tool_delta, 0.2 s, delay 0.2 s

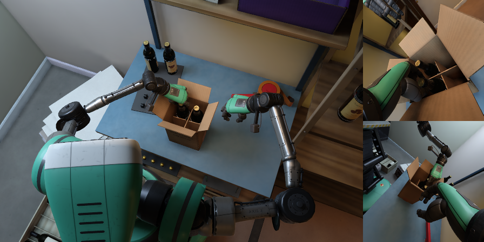R 113 1089 473, -1 100 -1, -92 -1 38, 23, tips 15 28 125, 24 66 125, 6 65 125, -10 40 66, -22 39 59. L -102 1217 603, 3 99 12, -98 0 22, 10, tips 13 -32 124, 14 -69 125, 7 -45 63, -10 -43 56, -22 -41 51. Base. Camera 1448, -7 92 39, 100 8 0

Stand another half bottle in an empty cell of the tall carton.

R500500500500500500499t500500500r500500499l500500500 L502503495500501500504t500503500i500497500m500500500r500500500l501501501 B500500500
